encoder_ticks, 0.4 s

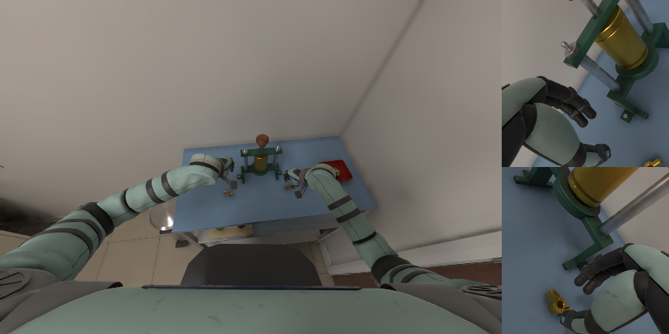R joints 11 22 -21 100 44 -73 20, 439 -168 50, 0 0 -100, 89 46 0, 29, tips 13 19 104, 20 60 105, 5 61 105. L joints 34 36 -51 119 46 -98 85, 418 88 153, 3 0 -100, -97 23 -3, 30, tips 13 -18 104, 20 -61 105, 6 -61 105. Torso joints 345. Base. Camera 84 0 685, 57 0 -82, 1 -100 0
2169,2303,1805,3188,2554,1217,2277,29,13,19,104,20,60,105,5,61,105,2429,2454,1468,3396,2573,938,3010,30,13,-18,104,20,-61,105,6,-61,105,345,0,0,2048

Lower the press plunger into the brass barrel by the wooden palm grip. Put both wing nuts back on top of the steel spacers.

2169,2303,1805,3191,2554,1214,2279,29,13,18,104,20,60,105,5,61,105,2372,2459,1395,3285,2426,1134,2963,29,13,-18,104,20,-60,106,6,-60,105,344,0,0,2048
